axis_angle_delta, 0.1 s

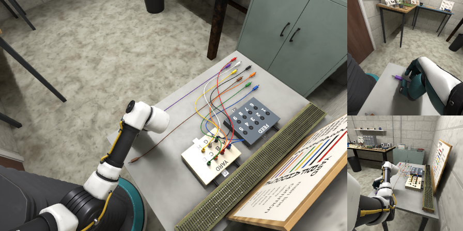R 442 -145 24, -40 20 -89, 46 89 -1, 5, tips 18 32 106, 18 62 108, 7 43 74, -10 41 66, -22 39 59. Base. Camera 292 -471 694, 40 25 -88, 45 -89 -5

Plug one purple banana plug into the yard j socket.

position: -0.1 0.5 -0.8; rotation: 0.82 0.56 0.15 1.2; gripper: 0.5; thumb: 0.0 -0.1 0.0; index: 0.0 0.0 0.0; middle: 0.0 0.1 -0.1; ring: 0.0 0.0 0.0; little: 0.0 0.0 0.0
